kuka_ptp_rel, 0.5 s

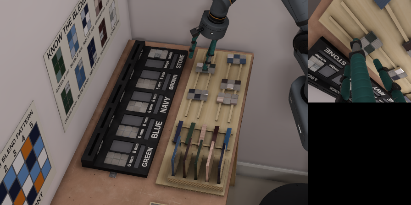R joints 83 -52 26 118 4 26 57, 424 -344 66, 25 -7 -97, -94 25 -25, 70. Torso joints 748. Base. Camera 562 1156 1309, 3 -71 -70, -100 2 -6

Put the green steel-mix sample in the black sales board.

PTP_REL {A1 0.70, A2 -0.65, A3 1.52, A4 0.41, A5 1.87, A6 -2.12, A7 -1.32}
